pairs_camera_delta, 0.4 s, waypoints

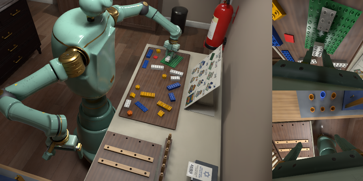R -294 271 934, -2 70 72, -99 -9 6, 110. L 253 -259 1707, -17 82 54, 83 42 -36, 31. Base. Camera 1091, 2 -70 -72

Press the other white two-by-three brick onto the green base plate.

R: position x=+0 y=+0 z=+0 | L: position x=+2 y=+2 z=+10 rotation rx=+0.3 ry=+1.2 rz=+0.7 grip=-31 | base forward=+0 left=+0 turn_left=+0.0
